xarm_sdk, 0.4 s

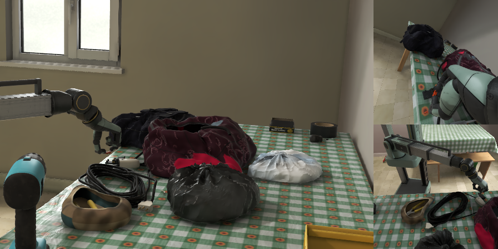R 399 792 38, 4 9 -99, 42 90 10, 8, tips 18 30 107, 18 63 108, 6 44 65, -10 42 58. Camera 1331 -802 530, -37 91 -20, 92 39 4
arm.set_servo_cartesian([399.1, 791.8, 38.0, 174.1, 0.0, 155.1])
arm.set_gripper_position(73)
arm.move_thumb(17.7, 30.1, 107.0)
arm.move_index(17.9, 62.6, 108.1)
arm.move_middle(6.3, 44.2, 64.8)
arm.move_ring(-9.8, 42.0, 57.7)

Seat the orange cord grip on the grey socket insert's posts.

arm.set_servo_cartesian([395.5, 804.9, 33.8, 174.0, 0.0, 181.7])
arm.set_gripper_position(0)
arm.move_thumb(18.1, 34.0, 105.0)
arm.move_index(18.6, 58.7, 106.6)
arm.move_middle(6.3, 44.3, 64.8)
arm.move_ring(-9.8, 42.0, 57.6)
